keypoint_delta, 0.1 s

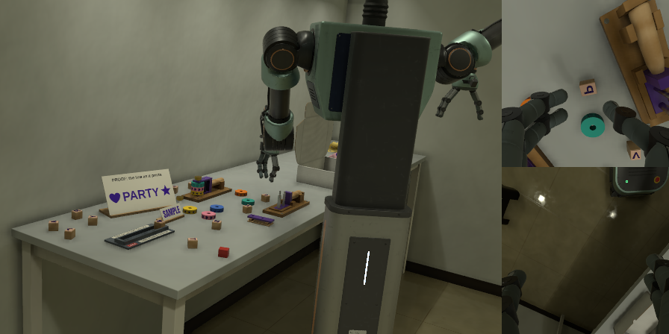R 758 188 1926, 0 100 0, -100 0 -6, 126, tips 0 -75 146, 12 74 147, -12 74 147. L 103 487 2007, 0 100 0, 49 0 -87, 38, tips 0 28 145, 12 -27 147, -12 -27 146. Base. Camera 1346, 2 22 97, 100 -8 0

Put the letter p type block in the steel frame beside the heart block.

R499500501500500500500501500 L499501501499500503503500496t500500500i500500500m500500500 B497504486
